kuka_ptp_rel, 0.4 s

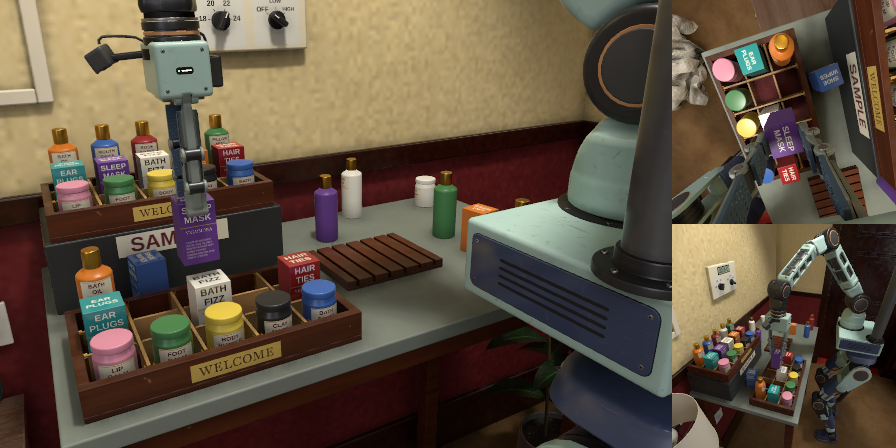R joints -17 35 42 97 -28 59 -19, 375 373 998, 1 -1 -100, 100 -4 1, 42. Torso joints 377. Base. Camera -311 536 1192, 83 -45 -33, -48 -88 -2

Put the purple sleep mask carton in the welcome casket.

PTP_REL {A1 -8.30, A2 5.08, A3 -1.49, A4 -5.60, A5 -2.18, A6 0.97, A7 4.59}
GRIP(39.3)
